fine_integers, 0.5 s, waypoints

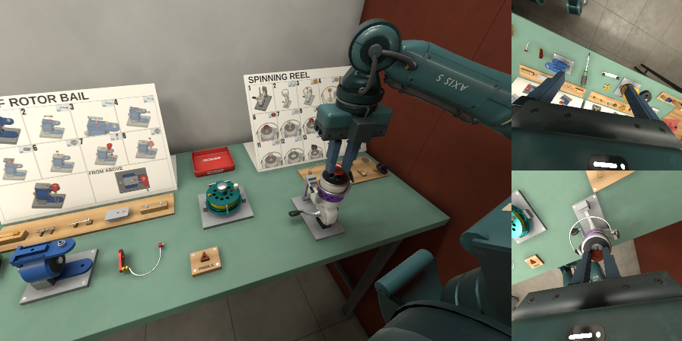R 329 -354 185, 0 -1 -100, -36 -93 1, 23. L 378 366 354, 0 0 -100, 0 100 0, 110. Base. Head -29 38. Camera 105 -42 445, 69 -38 -62, -48 -88 0
32901,-35360,18482,30800,-5802,-47,2259,37848,36552,35430,-3,31412,-2,11000,0,0,0,-5039,6668

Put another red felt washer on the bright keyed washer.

33289,-35514,17263,30802,-5801,-39,1396,37865,36546,35423,-3,31415,0,11000,1,0,0,-5035,6668
